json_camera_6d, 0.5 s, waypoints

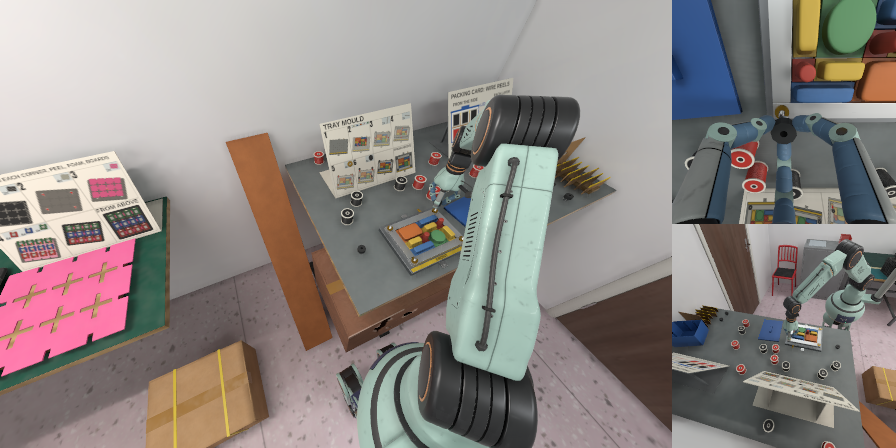R 385 -84 844, 0 62 78, -99 -8 6, 24, tips 0 -20 146, 17 10 146, -17 10 146. Base. Head -25 52. Camera 1521, 0 -62 -79
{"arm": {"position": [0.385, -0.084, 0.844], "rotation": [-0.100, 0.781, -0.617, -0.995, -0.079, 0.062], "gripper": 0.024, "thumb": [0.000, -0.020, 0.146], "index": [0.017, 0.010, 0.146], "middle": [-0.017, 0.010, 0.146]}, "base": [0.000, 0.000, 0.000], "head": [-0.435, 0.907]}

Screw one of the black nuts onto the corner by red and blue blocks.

{"arm": {"position": [0.388, -0.082, 0.844], "rotation": [-0.096, 0.780, -0.618, -0.995, -0.074, 0.061], "gripper": 0.009, "thumb": [0.000, -0.011, 0.143], "index": [0.006, 0.005, 0.142], "middle": [-0.007, 0.002, 0.141]}, "base": [0.000, 0.000, 0.000], "head": [-0.436, 0.905]}
